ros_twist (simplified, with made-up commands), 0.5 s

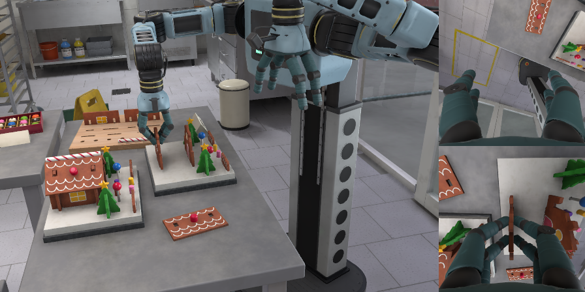R 466 -67 104, 1 -1 -100, -94 33 -1, 1, tips 18 -9 131, 19 8 132, -19 8 131, -19 -9 131. L 358 328 300, 0 0 -100, 0 -100 0, 112, tips 19 66 131, 19 -66 131, -19 -66 131, -19 66 131. Base. Camera 916 945 563, -49 -77 -41, -83 56 -4

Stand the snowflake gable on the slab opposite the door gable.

right_twist: {linear: {x: -0.001, y: 0.001, z: -0.008}, angular: {x: 0.00, y: 0.00, z: 0.00}}
right_gripper: {position: 0.001}
right_thumb: {thumb_x: 0.001, thumb_y: -0.028, thumb_z: 0.011}
right_index: {index_x: 0.000, index_y: 0.043, index_z: 0.022}
right_middle: {middle_x: 0.000, middle_y: 0.038, middle_z: 0.021}
right_ring: {ring_x: 0.000, ring_y: -0.040, ring_z: 0.018}
left_twist: {linear: {x: 0.000, y: 0.000, z: 0.000}, angular: {x: 0.00, y: 0.00, z: 0.00}}
left_gripper: {position: 0.112}
left_thumb: {thumb_x: 0.000, thumb_y: 0.000, thumb_z: 0.000}
left_index: {index_x: 0.000, index_y: 0.000, index_z: 0.000}
left_middle: {middle_x: 0.000, middle_y: 0.000, middle_z: 0.000}
left_ring: {ring_x: 0.000, ring_y: 0.000, ring_z: 0.000}
cmd_vel: {linear: {x: 0.000, y: 0.000}, angular: {z: 0.000}}
